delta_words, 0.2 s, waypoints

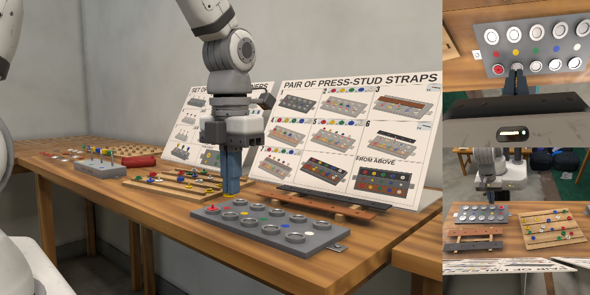R 15 147 587, 0 100 0, 68 0 -73, 3. Camera 212, 0 13 99, 100 2 0

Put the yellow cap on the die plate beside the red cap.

R down 2 near 1 tipaway 0 close 3
